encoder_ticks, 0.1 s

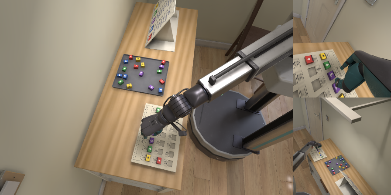R joints -48 78 154 -11 -42 17, 548 538 72, 0 0 -100, 81 59 0, 13, tips 15 25 122, 15 70 123, 7 36 86, -8 31 78, -18 32 70. Torso joints 705. Base. Camera 496 779 855, 14 -47 -87, -95 -31 1
1505,2935,154,1925,1570,2246,13,15,25,122,15,70,123,7,36,86,-8,31,78,-18,32,70,705,0,0,2048

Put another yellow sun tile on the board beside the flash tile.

1567,2934,150,2075,1585,2004,13,15,25,122,15,70,123,7,36,86,-9,31,77,-18,33,70,705,0,0,2048
